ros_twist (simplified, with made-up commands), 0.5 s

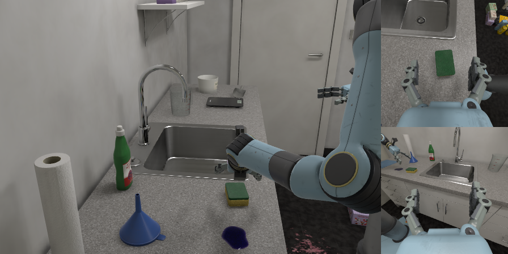R 466 -352 1114, 40 90 -15, 91 -41 3, 104. L 352 286 1018, 54 -49 -69, -68 -74 -1, 104. Camera -293 953 1537, 74 -56 -37, -60 -80 -1

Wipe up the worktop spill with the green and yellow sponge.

right_twist: {linear: {x: 0.000, y: 0.000, z: 0.000}, angular: {x: 0.00, y: 0.00, z: 0.00}}
right_gripper: {position: 0.104}
left_twist: {linear: {x: 0.018, y: -0.019, z: -0.057}, angular: {x: 0.08, y: 0.09, z: 0.14}}
left_gripper: {position: 0.090}
